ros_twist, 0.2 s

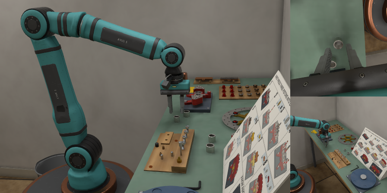R 496 -41 49, 0 0 -100, -99 13 0, 34. Camera 550 -1178 505, -15 94 -32, 99 12 -9

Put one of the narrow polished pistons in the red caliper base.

twist: {linear: {x: 0.000, y: 0.003, z: -0.025}, angular: {x: 0.00, y: 0.00, z: 0.00}}
gripper: {position: 0.034}
